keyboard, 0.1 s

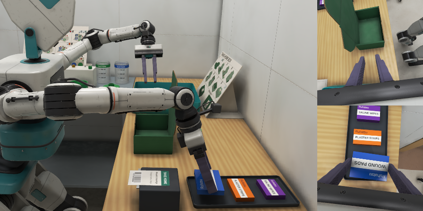R 163 498 799, 38 93 -2, -2 -1 -100, 109. L -27 363 1383, 9 83 -54, -100 6 -7, 31. Camera 564, 1 33 94, 100 -3 0

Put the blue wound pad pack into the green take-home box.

R> a11 r17 w7 x2
